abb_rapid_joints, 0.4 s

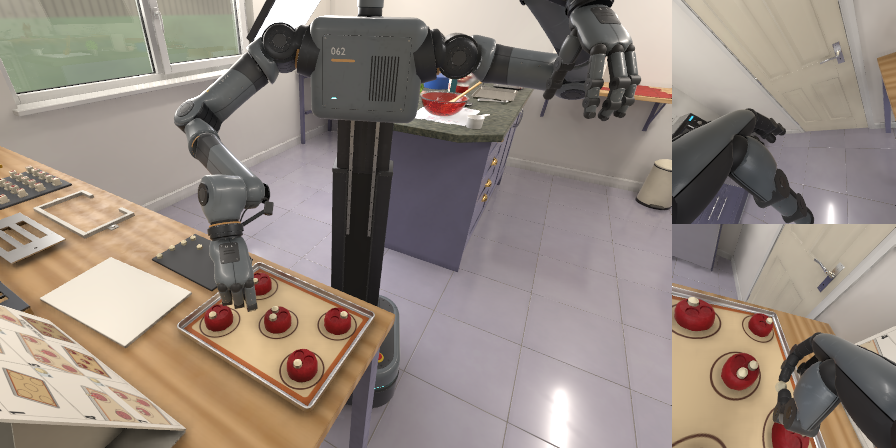R joints 28 51 -49 100 38 -48 29, 600 -181 64, 0 0 -100, 91 41 0, 2, tips 17 32 107, 25 56 109, 6 45 63, -13 42 57. L joints 1 80 33 137 77 -99 53, 440 357 445, 0 -1 -100, -97 -24 0, 96, tips 17 13 122, 29 -106 123, 6 -107 125, -18 -107 121. Torso joints 802. Base. Camera 1081 56 572, -84 -11 -53, -14 99 2
T_ROB_R: MoveAbsJ [27.9,50.9,-48.6,100.5,37.9,-48.1,28.6], vmax, fine, tool0;
T_ROB_R: g_MoveTo 2.0;
T_ROB_R: Set_thumb [16.8,32.0,107.4];
T_ROB_R: Set_index [24.7,55.8,108.7];
T_ROB_R: Set_middle [5.6,45.2,63.1];
T_ROB_R: Set_ring [-13.5,42.0,56.6];
T_ROB_L: MoveAbsJ [0.9,80.3,33.0,137.4,76.8,-99.3,53.0], vmax, fine, tool0;
T_ROB_L: g_MoveTo 96.0;
T_ROB_L: Set_thumb [16.9,12.7,122.0];
T_ROB_L: Set_index [29.1,-106.0,123.5];
T_ROB_L: Set_middle [5.6,-106.9,124.6];
T_ROB_L: Set_ring [-18.0,-107.0,121.0];
Set_torso [802.4];
Set_base [0.0,0.0,0.0];

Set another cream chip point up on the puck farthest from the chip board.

T_ROB_R: MoveAbsJ [41.8,39.2,-54.5,84.3,49.6,-46.1,12.9], vmax, fine, tool0;
T_ROB_R: g_MoveTo 0.0;
T_ROB_R: Set_thumb [18.1,38.1,104.4];
T_ROB_R: Set_index [24.8,50.7,105.6];
T_ROB_R: Set_middle [5.6,45.3,63.1];
T_ROB_R: Set_ring [-13.3,41.6,56.9];
T_ROB_L: MoveAbsJ [0.9,80.2,33.1,137.4,76.8,-99.3,53.0], vmax, fine, tool0;
